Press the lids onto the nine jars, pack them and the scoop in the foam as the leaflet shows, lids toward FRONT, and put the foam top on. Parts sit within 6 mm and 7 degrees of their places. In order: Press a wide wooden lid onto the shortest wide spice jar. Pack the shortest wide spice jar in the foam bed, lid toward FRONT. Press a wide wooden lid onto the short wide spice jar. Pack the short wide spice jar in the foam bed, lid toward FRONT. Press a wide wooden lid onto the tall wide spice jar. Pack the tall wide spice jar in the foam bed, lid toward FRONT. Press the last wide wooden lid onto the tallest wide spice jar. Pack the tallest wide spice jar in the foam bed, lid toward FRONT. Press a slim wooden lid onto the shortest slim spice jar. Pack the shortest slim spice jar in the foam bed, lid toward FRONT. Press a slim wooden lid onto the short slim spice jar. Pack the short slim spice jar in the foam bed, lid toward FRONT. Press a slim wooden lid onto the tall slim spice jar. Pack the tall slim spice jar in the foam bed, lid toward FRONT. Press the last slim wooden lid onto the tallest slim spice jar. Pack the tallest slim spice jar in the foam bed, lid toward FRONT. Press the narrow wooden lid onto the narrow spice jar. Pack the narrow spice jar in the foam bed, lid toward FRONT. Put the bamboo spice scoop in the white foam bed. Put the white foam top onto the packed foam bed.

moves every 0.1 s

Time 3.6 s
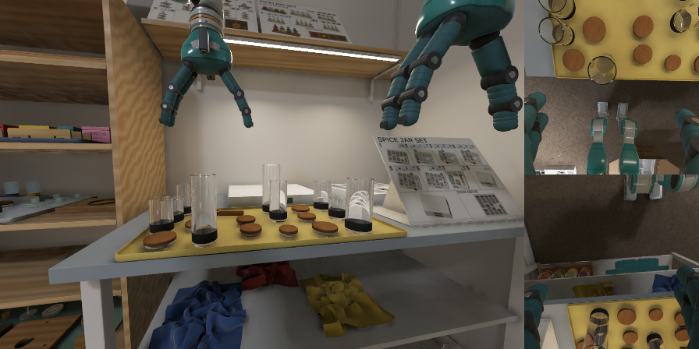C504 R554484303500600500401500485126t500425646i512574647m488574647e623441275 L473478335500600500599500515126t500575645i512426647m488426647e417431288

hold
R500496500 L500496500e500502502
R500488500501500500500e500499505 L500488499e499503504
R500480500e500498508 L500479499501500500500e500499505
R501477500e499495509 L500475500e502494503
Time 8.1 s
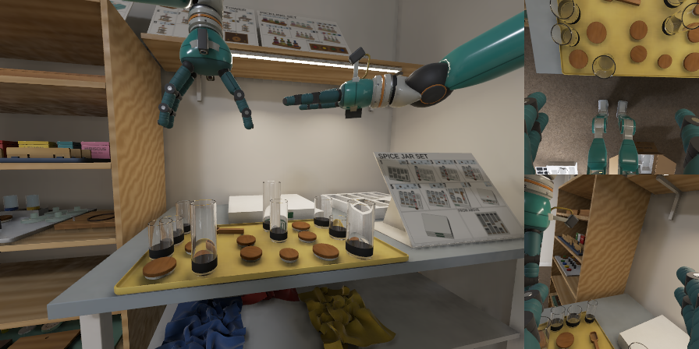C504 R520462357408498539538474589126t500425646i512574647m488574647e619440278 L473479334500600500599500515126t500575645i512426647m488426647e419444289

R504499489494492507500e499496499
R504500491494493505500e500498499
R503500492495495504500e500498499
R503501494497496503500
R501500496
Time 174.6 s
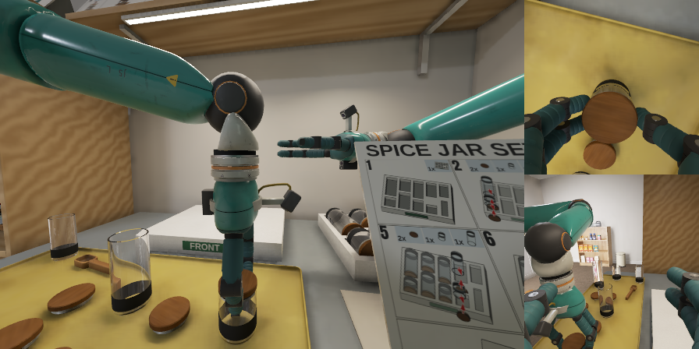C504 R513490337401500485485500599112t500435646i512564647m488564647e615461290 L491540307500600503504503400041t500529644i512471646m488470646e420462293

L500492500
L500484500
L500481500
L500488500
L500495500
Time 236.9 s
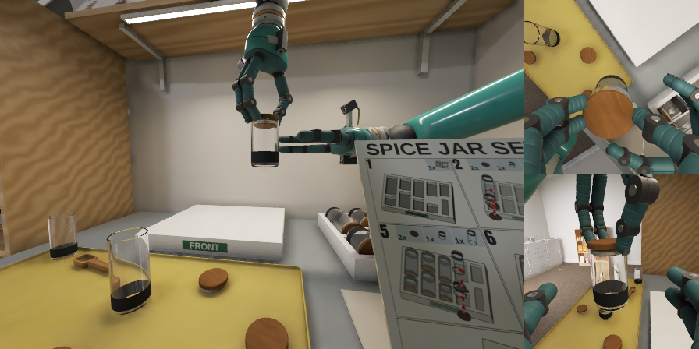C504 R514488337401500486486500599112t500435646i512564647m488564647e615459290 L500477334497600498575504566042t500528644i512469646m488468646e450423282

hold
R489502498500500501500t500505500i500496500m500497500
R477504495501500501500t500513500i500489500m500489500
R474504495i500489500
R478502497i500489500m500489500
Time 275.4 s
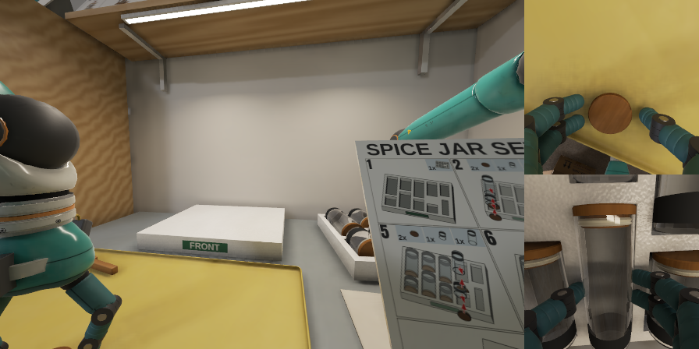C504 R598541383496600508400495505044t500466645i512527646m488526646e595466305 L442551292498600499595502530055t500537645i512464646m488465646e387447270

hold
hold
Rt500521494i500482495m500483495 Lt500492500i500508500m500508500
Rt500499500i500499500m500499500 Lt500488500i500512500m500512500
Rt500498500i500501500m500501500 Lt500488500i500512500m500512500
Rt500497500i500502500m500502500 Lt500495500i500504500m500503500
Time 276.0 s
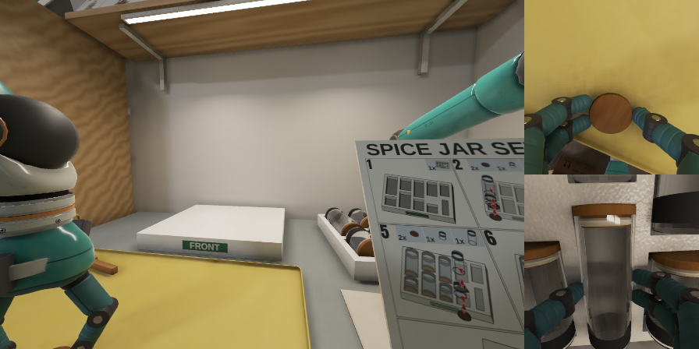C504 R597541383496600508400495505047t500464645i512529647m488528647e595466305 L442551292498600499595502530039t500529645i512473647m488472647e387447270

Ri500502499m500502499 Lt500490497i500506498m500507498
Ri500502500m500502500 Lt500475490i500517494m500519494
Rt500497501 Lt500463481i500528489m500530488
Li500528489
R501494500t500496501 L499494501t500464481i500530488m500532487
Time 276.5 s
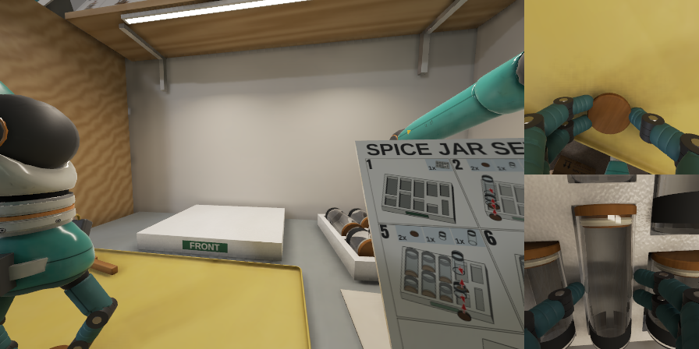C504 R597541383496600508400495505050t500463645i512531647m488530647e595466305 L442551292498600499595502530035t500525644i512474646m488473646e387447270

R501481500 L498483502t500464482
R497467499499501501500t500500499i500503500m500504500 L489477511
R491458496497502502500t500503500i500504500 L473478524
R480458490494507505500t500504500m500504500 L462481534e487493481
R466464483489513510500i500502500 L458480538e490494484
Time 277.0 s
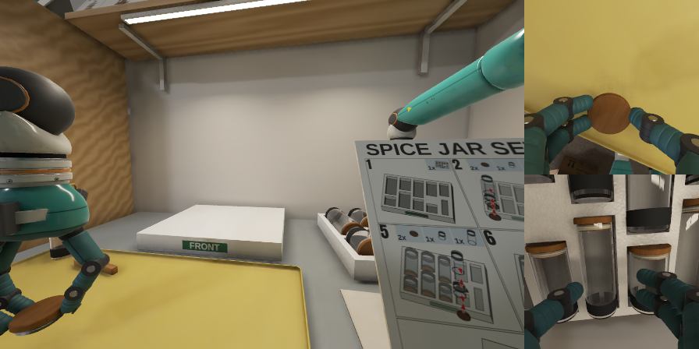C504 R593524380492600504401491510054t500463645i512534647m488533647e596457303 L431540301499600499595502530034t500525644i512474646m488473646e382443262

R457471477485517513500 L458480538e493497489
R452474475483518514500 L458480538
R450475474482520515500 L458480538501500501500
R449475473482521515500 L459481538
R451476473481521516500e508490493 L459481537e502502503
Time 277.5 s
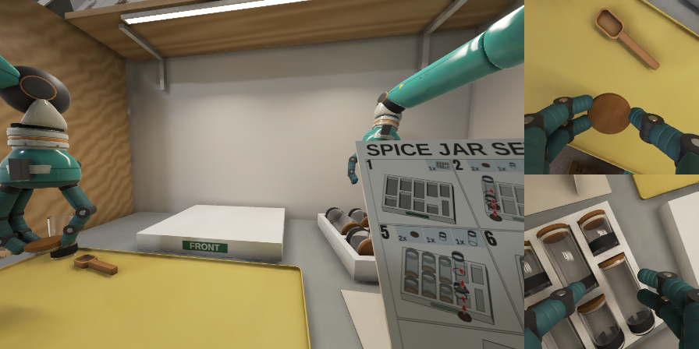C504 R566509366463591482416476549053t500464645i512534647m488534647e596451302 L408529322498600499595502530034t500525644i512474646m488473646e380443259

R451476473481522516500 L458480538e508501511
R450476473481522516500 L459480538
R449476472481522517500 L460480537
R450477473481521517500 L465484531
R451477473482521516500 L473488524
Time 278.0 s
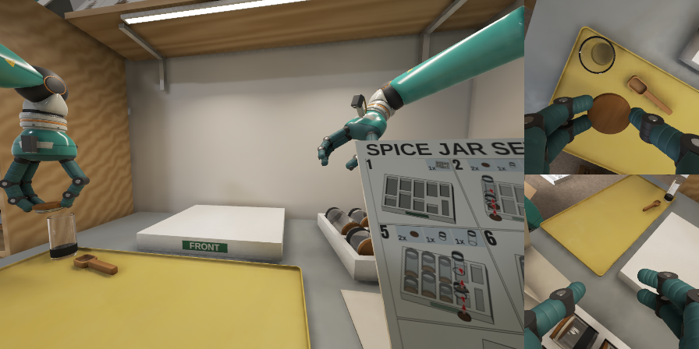C504 R538495350430567475451480585053t500464645i512534647m488534647e605446295 L386519341499600499595501530034t500525644i512474646m488473646e386446268

R450476472483520515500e518493482 L483492515
R451477473484519514500e509480483 L493497506
R459481477486516512500e502477487 L498500501
R471487484490512509500e500483491
R483493491494507505500e500491495
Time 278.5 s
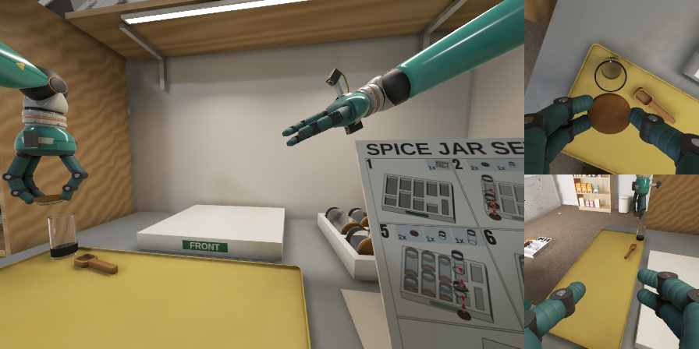C504 R515484337411543485483498598053t500464645i512534647m488534647e609438287 L382517345498600499595502530034t500525644i512474646m488473646e388448272

R493497496498503502500e500496498
R499500500500501501500
Lt500465483
hold
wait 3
R500501500
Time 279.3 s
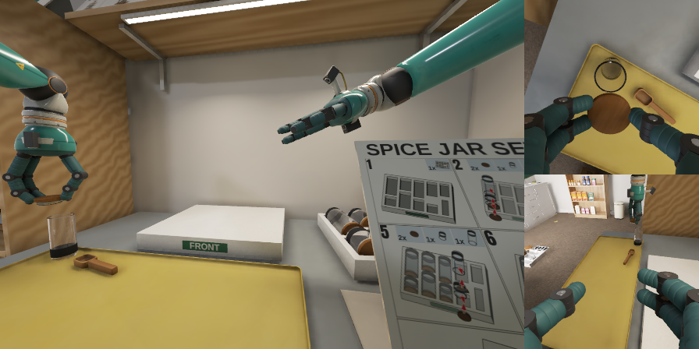C504 R513483336409540487486500599053t500464645i512534647m488534647e609437287 L382517345498600500595502530034t500525644i512474646m488473646e388448271

hold
hold
hold
Rt500492500i500508500m500509500 L497507509
Rt500483500i500517500m500517500 L494516517499500501500
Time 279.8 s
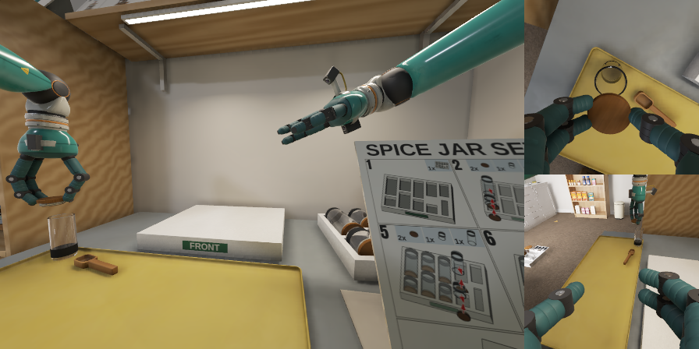C504 R513483336410541487486500599060t500461645i512538647m488538647e609437287 L381519348498600499595502530034t500525644i512474646m488473646e389449273

Rt500476500i500524500m500524500 L494521516
R500500500t500481500m500519500 L496520511500500501500
L498516505
L500513501
L500513500
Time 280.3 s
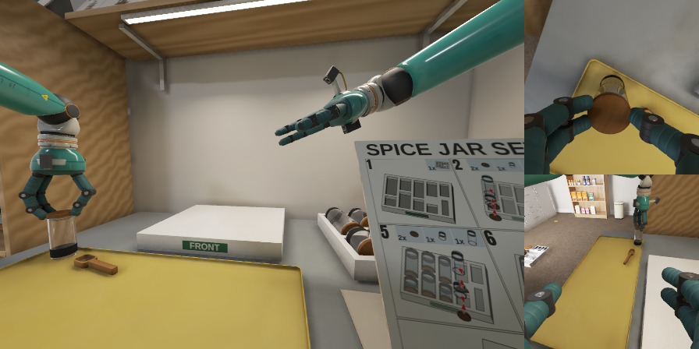C504 R513483336410541487486500599103t500439646i512559647m488559647e609437287 L379528351497600499595503530034t500525644i512474646m488473646e394458280

Ri500501500 L500514500
L500513500
L500512500
hold
L500510500
L500504500
L500496500
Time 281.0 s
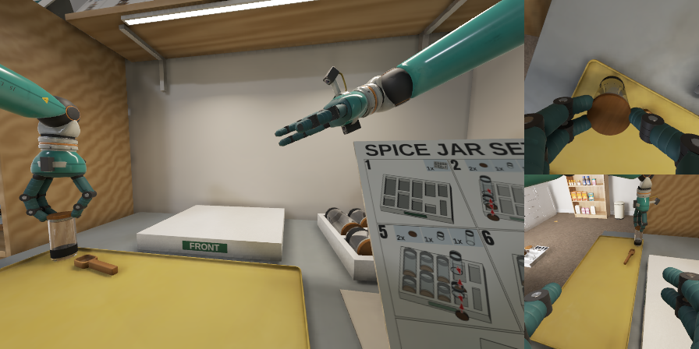C504 R513483336409540487486500599104t500439646i512560647m488560647e609437287 L379528352496600499595504530034t500525644i512474646m488473646e394458280

L500488500t500464482i500530489m500531488
L499482500
L500487499
L500495500
hold
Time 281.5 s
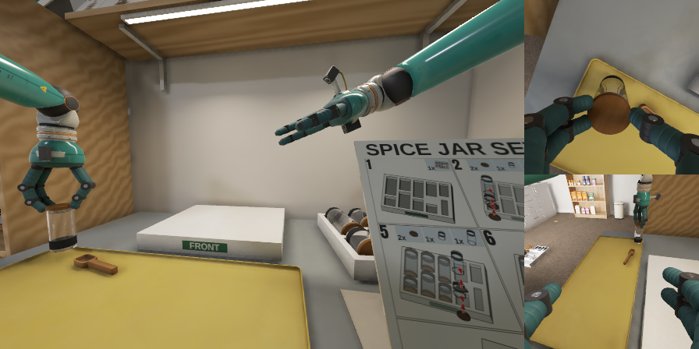C504 R513483336409540487486500599104t500439646i512560647m488560647e609437287 L379523351497600499595504530034t500525644i512474646m488473646e394456279

hold
L512495498
L526490496
L539484494e498477493
L548481492e503473493
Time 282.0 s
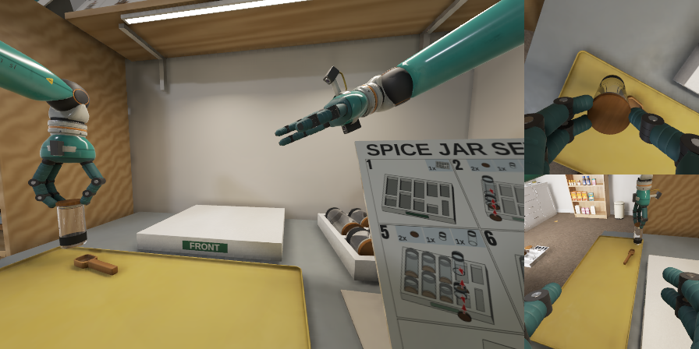C504 R513483336410540487485500599104t500439646i512560647m488560647e609437287 L389520350496600499595504530034t500525644i512474646m488473646e393450277

L553479491e506474495
L555479490e508480498
L555476492
L555478491
L556478491
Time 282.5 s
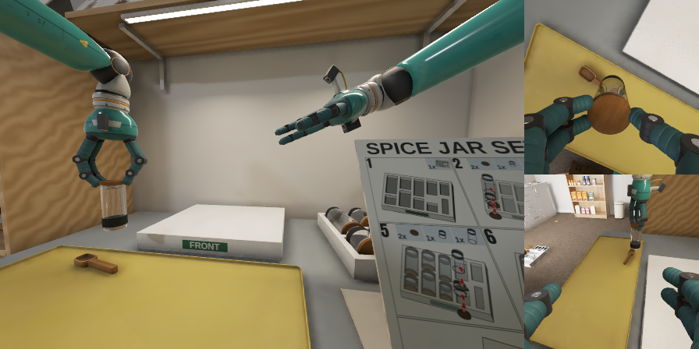C504 R513483336410541487486500599104t500439646i512560647m488560647e610437287 L419507345496600499595504530034t500525644i512474646m488473646e399438276

L556479491
L556479491
L555478491e527483507
L555478492e531483507
L556478492
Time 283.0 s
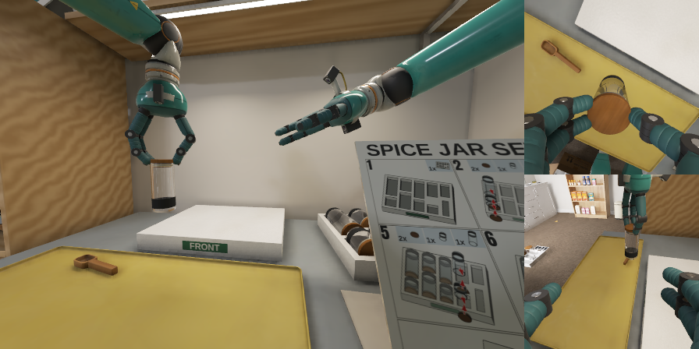C504 R513483336410540487485500599104t500439646i512560647m488560647e609437286 L447496341496600499595504530034t500525644i512474646m488473646e412429279

L555479491
L555477491
L555478491
L555479492
L554479492e544492501
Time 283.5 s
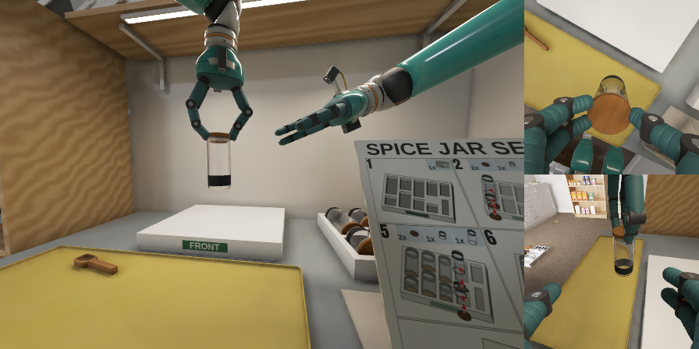C504 R513483336410541487485500599104t500439646i512560647m488560647e609437287 L481483336496600499595504530034t500525644i512474646m488473646e432424283

L550480492
L540484493
L528489495
L514495498
hold
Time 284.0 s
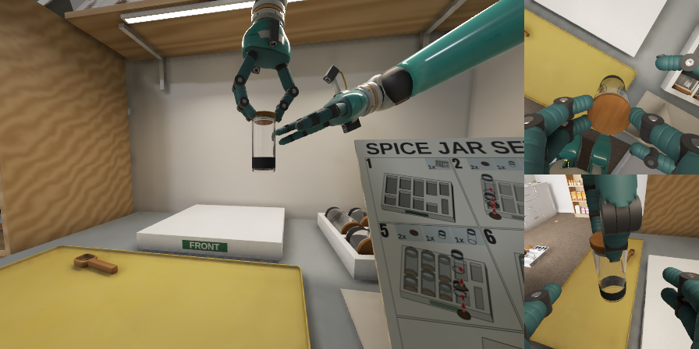C504 R513483336410540487486500599104t500439646i512560647m488560647e609437287 L500476333496600499595504530034t500525644i512474646m488473646e449423282

hold
hold
hold
R490506499t500509500i500492500m500493500 L500500501500493500500
R479511497501500500500t500513500i500489500m500489500 L500500501500486500500
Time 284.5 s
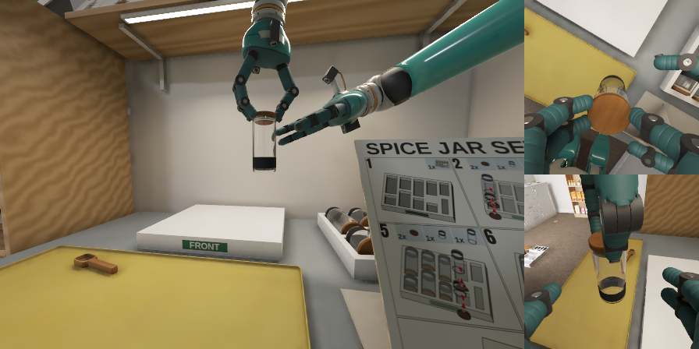C504 R511484336409540487485500599101t500440646i512558647m488559647e609437287 L500476334497600499594503534034t500525644i512474646m488473646e449423282

R476512497i500489500m500489500 L500499501500483500500
R479510497t500507500i500489500m500489500 L500499500500482500500
R488505498i500489500m500489500 L500500500500482500500
Rt500503500i500489500m500489500 L500500500500482500500
R500500500t500506500i500488500m500488500 L500500500500482500500
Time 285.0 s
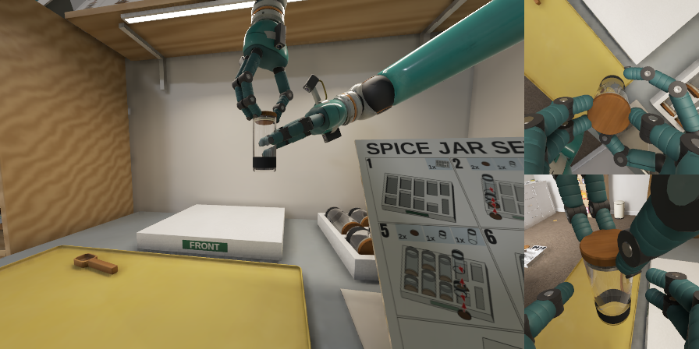C504 R503488335410541487485499599072t500452646i512541647m488541647e605438291 L500475334497600498577503563034t500525644i512474646m488473646e450422282

Rt500508500i500488500m500488500 L500500500500484500500
Rt500509500i500488500m500488500 L499500500500490500500
Rt500511500i500487500m500488500
Rt500512500i500488500m500488500
Rt500512500i500500499m500494500
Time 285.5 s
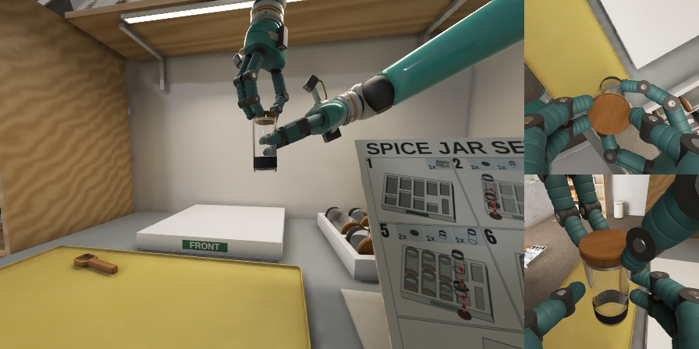C504 R503488335409541487486499599045t500464646i512527647m488526647e605438291 L500476334498600497566503575034t500525644i512474646m488473646e450421281

R500500500500499500500t500512500i500502499m500495500
Rt500507498i500491497m500493497
Rt500520492i500476493m500479492
Rt500533484i500466487m500468486
R500500499t500538481i500466486m500468486 Lt500472488i500523492m500524492
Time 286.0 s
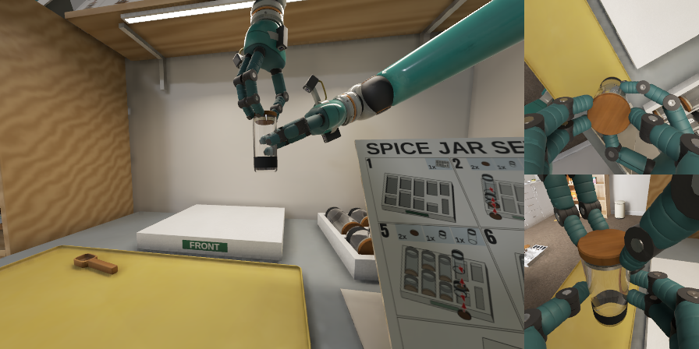C504 R503488335410541487485499599035t500470645i512524646m488521646e604438292 L500475334498600497567504575034t500525644i512474646m488473646e450422281

Lt500490497i500508498m500509498
Lt500501500i500499500m500499500
Lt500502500i500498500m500498500
Rm500469486 Lt500503500i500497500m500497500
Lt500503500i500497500m500497500
Lt500506501i500495500m500496500
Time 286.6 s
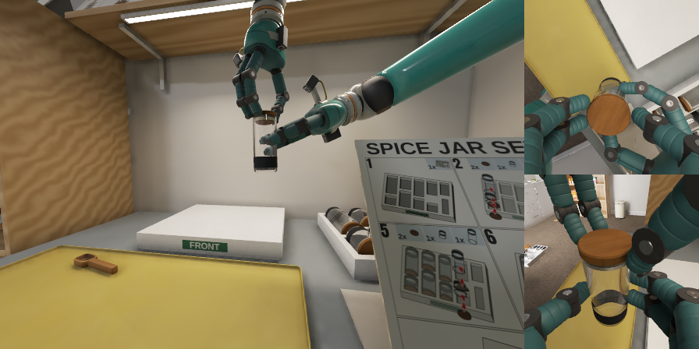C504 R503488335410541486485499599035t500471645i512524647m488522646e604438291 L500475334498600497567503575043t500529644i512470646m488469646e450421281

hold
Lt500504501
hold
L500499500
L499489500t500501500
L493480501500499500500
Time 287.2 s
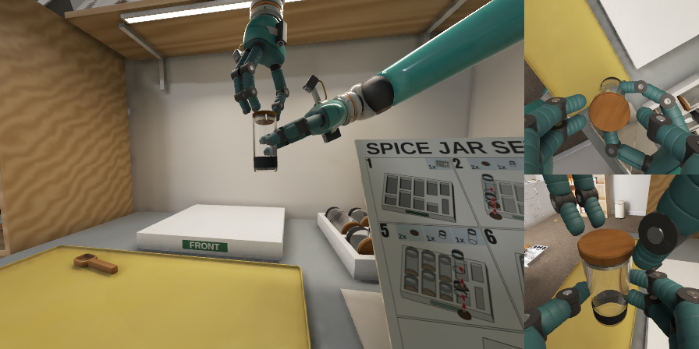C504 R503488335410541487485499599035t500471645i512524647m488522646e604438291 L499472334498600497566503575051t500534645i512466646m488466646e450421281

L475487503499497499500e484491496
R502500501 L456501505498495498500
R510502505503498498500 L449517506498495498500
R521505509506495495500 L451530506499495498500
R536506514510492492500 L453534505499495498500
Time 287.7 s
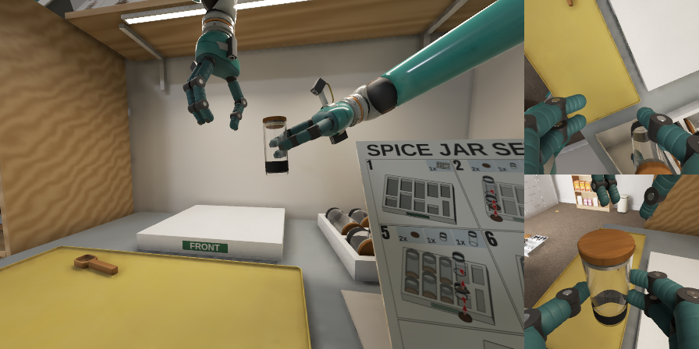C504 R508489337412544485481495598035t500471645i512524647m488522646e605438291 L479478336501600495561503580051t500535645i512466646m488466646e432421280

R548508518513490489500 L454534505499495498500
R554509521514489487500 L453535505499495497500
R556510521515488487500 L453535506499495497500e466514496
R556510521515487487500e498498500 L453535506499495498500e471514496
R556510521516487486500 L454534505499495498500
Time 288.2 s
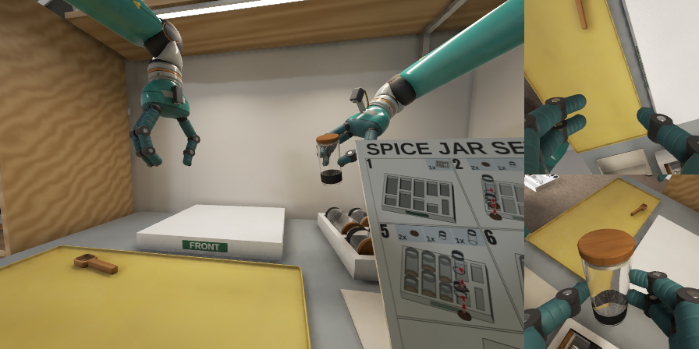C504 R540495349430569484455475586035t500471645i512524647m488522646e606437290 L450499339507600493552502585051t500535645i512466646m488466646e412428279

R555509521516487486500 L453534505499495498500
R556511521516487486500 L453535505499495498500
R556512522516487486500e502508502 L454535506499495498500
R555512522515488487500 L453535506499495498500
R555514521515488487500 L453535505499495498500
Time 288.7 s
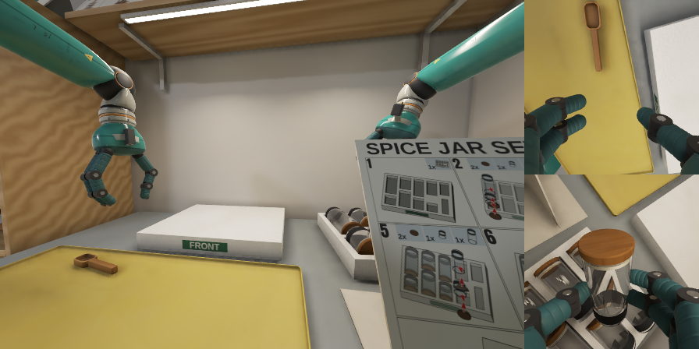C504 R571501361453588494430467564035t500471645i512524647m488522646e607440291 L424518342512599492543502590051t500535645i512466646m488466646e398440277

R554516520516488487500e506511500 L454534505499495498500e486521499
R554518519516488487500 L455533505499495498500e490523502
R554520519515488486500e503505499 L458531505499495498500e492525502
R553522520515488486500e504511500 L466526504499496498500e496522503
R551524520515488487500 L477518503500498499500
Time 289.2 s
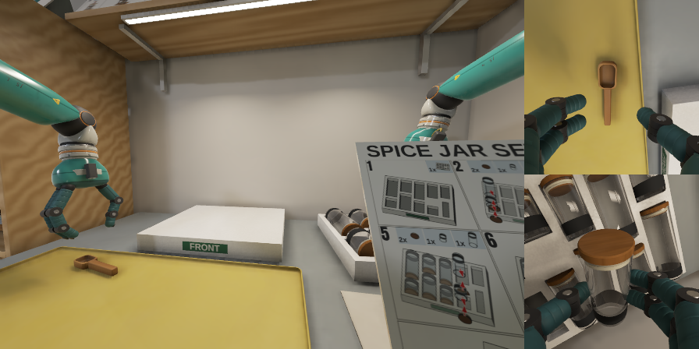C504 R599512372474596510412472538035t500471645i512524647m488522646e609446291 L404534344517598491536502593051t500535645i512466646m488466646e393454278

R553526518516488487500 L489510501
R552523518517487487500 L497500501
R550524517515488487500
R546523517514490488500
R536518514511492491500
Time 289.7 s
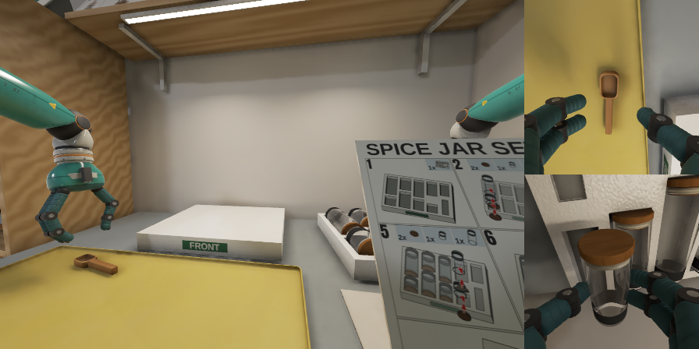C504 R629526383493593535401489510035t500471645i512524647m488522646e613456291 L401536344517598491536502593051t500535645i512466646m488466646e393455278

R524512509508494494500
R512505505504497496500
hold
R499500501
hold
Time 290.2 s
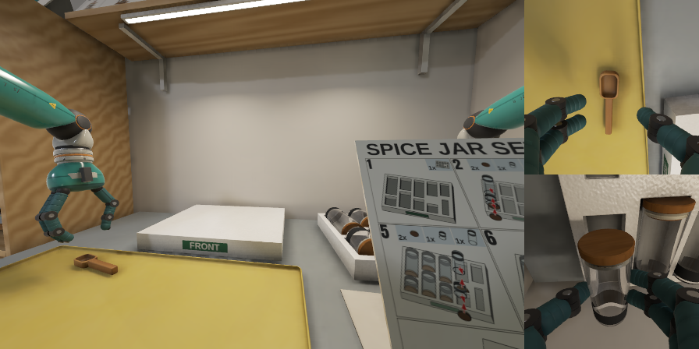C504 R634528385496592539400493505035t500471645i512524647m488522646e613460292 L401536344517598491536502593051t500535645i512466646m488466646e393455278

R500502500502500500500 L500502500t500496500i500504500m500504500
R500509502507499500500 L499511498500498500500t500495500i500505500m500505500
R499515503511499500500 L498521496500497500500t500496500i500503500m500503500
R499516501508499500500 L497528496t500484496i500512498m500512498
R499513499 L499529498t500494499i500504500m500505500
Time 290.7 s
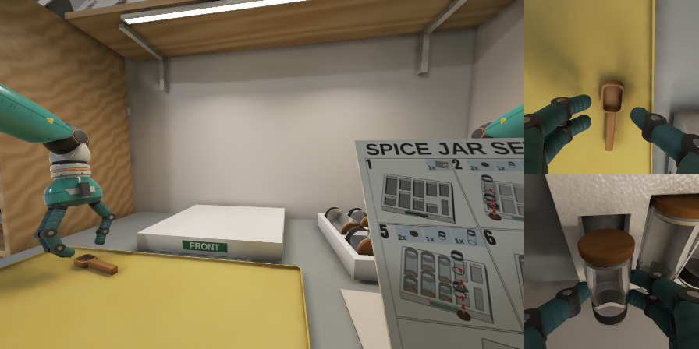C504 R633534386495587550400493503035t500471645i512524647m488522646e617461288 L400545342517598492533502594033t500524644i512474646m488474646e392459278

R499512497 L500524499t500502501i500500501m500500501
R499512495 L500517500
R501511497497500500500 L500509500
R501509501494500500500 Li500498500m500498500
R500508505493500500500
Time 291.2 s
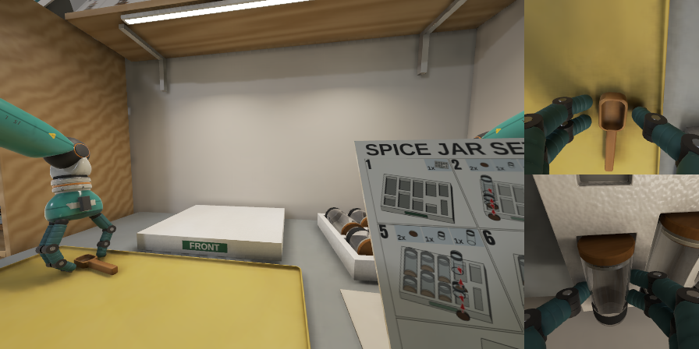C504 R633540385495589545400493503035t500471645i512524646m488522646e616464290 L400551343517598492533502594040t500530646i512473646m488471647e393464279

R500506505493500500500 L500502500500499499500
R500505503495500500500 Li500497501
hold
hold
Li500497501
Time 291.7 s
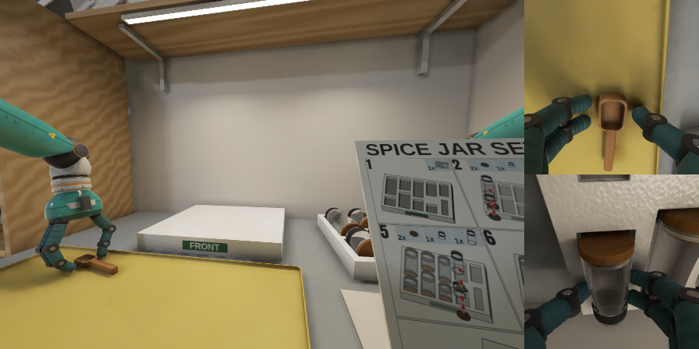C504 R633541386494591540400492503035t500471645i512524646m488522646e611469295 L400551343517598492532502595041t500530646i512472646m488471647e393464279

Li500496501
hold
hold
Rt500524492i500479494m500480493 Lt500495500i500503501m500505500
Rt500504499i500496499m500496499 Li500504501
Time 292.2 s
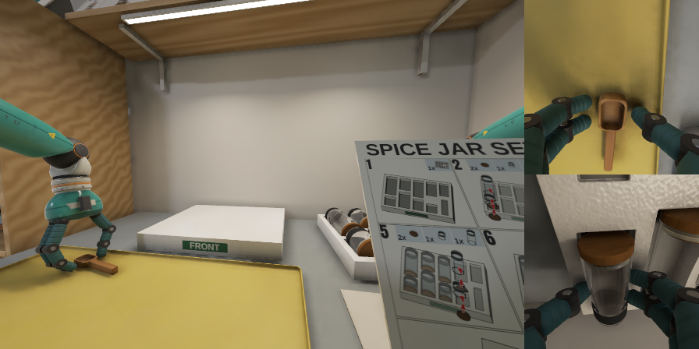C504 R633541386494591540400492503036t500470645i512524646m488522646e611469295 L400551343517598492532502595038t500528646i512473646m488473647e393464279

Rt500499500i500501500m500501500 Lt500494500m500506500
Rt500498500i500503500m500503500 Lt500494500i500505500m500506500
Rt500498500i500504500m500503500 Lt500494500i500505500m500505500
Lt500494500i500505500m500506500
Rt500498500 Lt500499500i500505500m500501500
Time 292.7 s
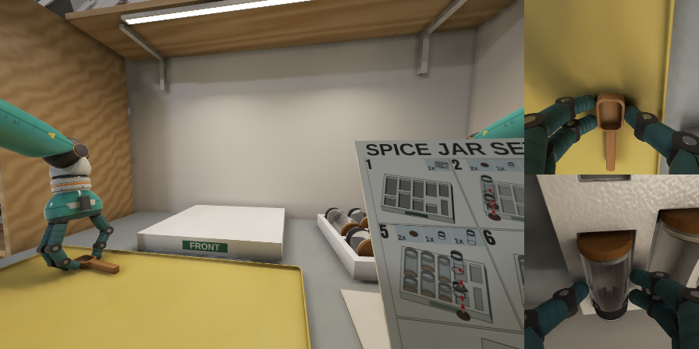C504 R633541386495591540400493503041t500468645i512526646m488525647e611469295 L400551342517598492532502595026t500521646i512475647m488479647e393464279

Ri500503501m500501500 Li500505500
Rt500497500 Li500505500
Li500505500
Ri500504501 Lt500493498i500503499m500506498
Lt500487496i500508498m500511497
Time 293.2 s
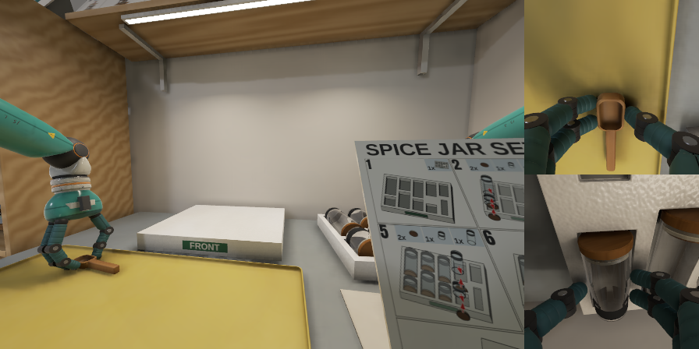C504 R633541386495591540400493503043t500466645i512527646m488526647e611469295 L400551342517598492532502595025t500520646i512477646m488479647e392464279

Ri500504501 Lt500481492i500512496m500515495
Li500513496m500515495
R500497500i500505501 Lt500483493m500516495
R500485500
R497470499t500501501m500504500 L500498500
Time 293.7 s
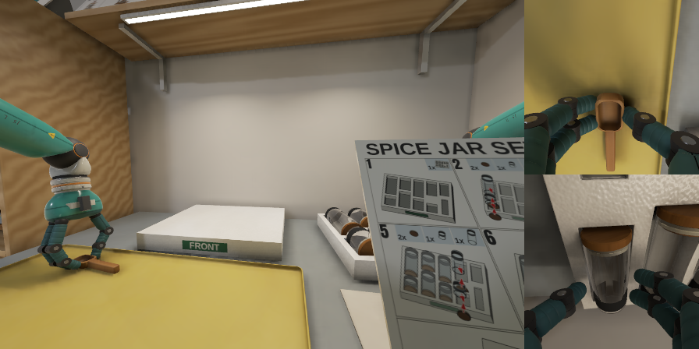C504 R633536386495591540400493503046t500466645i512531647m488526647e611467294 L400551342517598492532502595022t500518645i512478646m488479647e392463279

R490459496499497500500t500503501i500500499 L501488500
R478460491498492499500i500499500m500504500 L510479499500499500500t500488496i500510498m500513496
R461474485498485497500e509466482 L529478496500496500500t500489496i500509498m500512496
R448487480497480496500 L545482494500493500500
R442491478496478496500 L553483494500492500500e508475500
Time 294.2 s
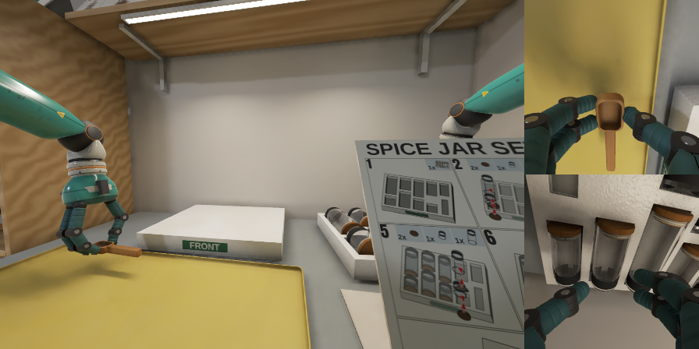C504 R614521378490593535402498479045t500468646i512531647m488530647e616450286 L414541341518598494525502597023t500519645i512478646m488479647e392455277

R441491477496477495500 L555483494500492500500e513475504
R441492477496476495500 L555482494500492500500
R441492478496476496500 L554483494499491499500
R441491478496476496500 L554483494499491499500
R441490478496475495500 L555482494500492500500
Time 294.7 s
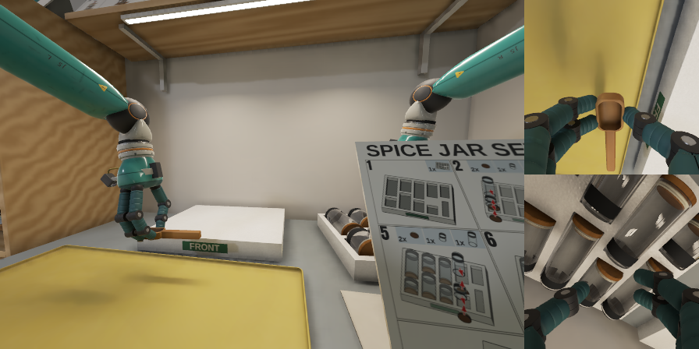C504 R581516365487596523421504438045t500469646i512530647m488530647e616443283 L445532338518598496509502600023t500519645i512478646m488479647e401444280

R441491478496475495500e485488510 L555482494500492500500e527481507
R441491478496475495500e480487513 L555483494500491499500e530481508
R442491478496475495500e478488515 L554483494500491499500
R441490478496475495500 L554482493499492500500
R442491478496475495500 L552484494499492500500
